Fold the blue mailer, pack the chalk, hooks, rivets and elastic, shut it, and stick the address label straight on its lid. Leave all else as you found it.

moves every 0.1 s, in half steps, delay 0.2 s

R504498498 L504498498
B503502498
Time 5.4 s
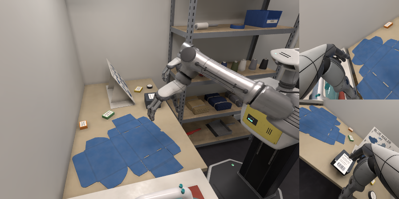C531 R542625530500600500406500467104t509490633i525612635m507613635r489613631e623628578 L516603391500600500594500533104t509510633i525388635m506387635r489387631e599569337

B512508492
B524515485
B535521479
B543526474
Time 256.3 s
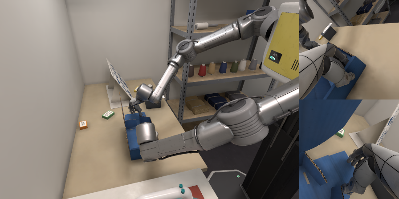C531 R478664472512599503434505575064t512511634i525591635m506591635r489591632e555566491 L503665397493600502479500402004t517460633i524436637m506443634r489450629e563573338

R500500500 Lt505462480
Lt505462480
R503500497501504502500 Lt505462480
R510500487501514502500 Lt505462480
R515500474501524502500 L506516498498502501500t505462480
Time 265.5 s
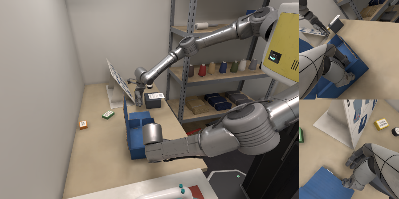C531 R480663500507588454478546586037t514524634i525577635m507577635r489578632e563564512 L503665396493600500500500400003t517461634i524441636m506442634r489445631e563571329

R502524504 L504508490514500503500t506461479
R504504498501500502500 L506508489513500501500t506461480
L506508489513500501500t506461480m499510495
L506508489514500503500t506462480
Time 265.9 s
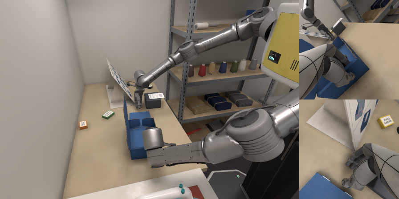C531 R479669503508587452479549585037t514524634i525577635m507577635r489578632e561569503 L503664395492599508499508400003t517460633i525440636m506442635r489444632e566573326

L505508487516500502500t506462480
L505508487513498501500t506462480
Lt506462480
Lt506462480
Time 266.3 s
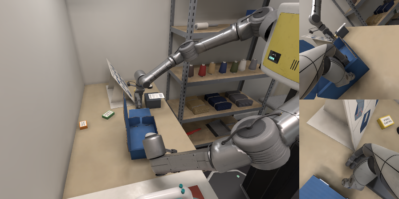C531 R479669503507587452479548585037t514524634i525577635m507577635r489578632e562569504 L504664394490598517499517401003t517460633i524440636m505442635r489444632e569578323

Lt505462480
Lt505462480
Lt505462480
Lt505462480r500507497
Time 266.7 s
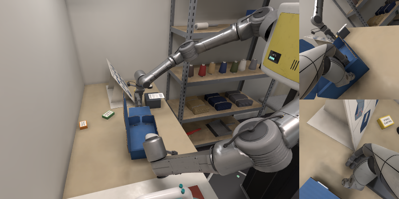C531 R479669503507588452479548585037t514524634i525577635m507577635r489578632e562569504 L504664394490598520499520402003t517460633i524440636m505442635r489444632e571579323

R505496496 Lt505462480
R507494495 Lt505462480
Lt505462480
Lt505462480
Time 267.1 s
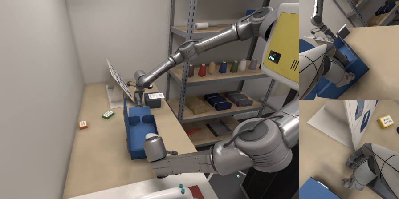C531 R480669503507588452479548585037t514524634i525577635m507577635r489578632e562569504 L504664394490598520499520402003t517460633i524440636m505442635r489444632e571579323

Lt505462480
Lt505462480m500510494
R505496487 L504506494502500499500t505462480
R508496471e495494493 Lt505462481i496525488
